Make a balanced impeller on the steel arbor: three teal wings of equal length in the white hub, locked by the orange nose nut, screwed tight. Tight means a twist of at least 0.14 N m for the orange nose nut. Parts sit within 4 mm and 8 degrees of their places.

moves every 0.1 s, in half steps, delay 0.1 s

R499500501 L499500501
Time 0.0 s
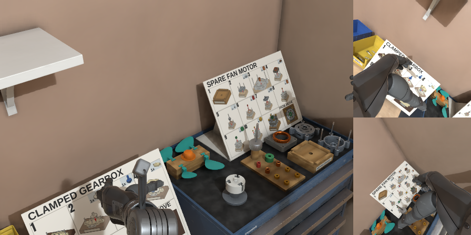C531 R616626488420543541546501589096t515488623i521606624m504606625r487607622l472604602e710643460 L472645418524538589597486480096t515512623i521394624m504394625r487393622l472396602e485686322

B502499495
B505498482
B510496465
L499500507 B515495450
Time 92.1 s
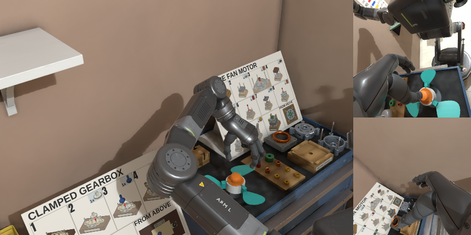C531 R651627495439543566574501568096t515488623i521606624m504606625r487607622l472604602e730643437 L542676475501600500411501546057t515490624i524418625m507417625r490460566l479461560e493639421

hold
hold
hold
hold
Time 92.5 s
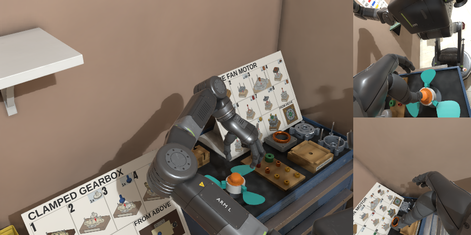C531 R651627495439543566574501568096t515488623i521606624m504606625r487607622l472604602e730643437 L542676475501600500411501546057t515490624i524418625m507417625r490460566l479461560e493639421

done
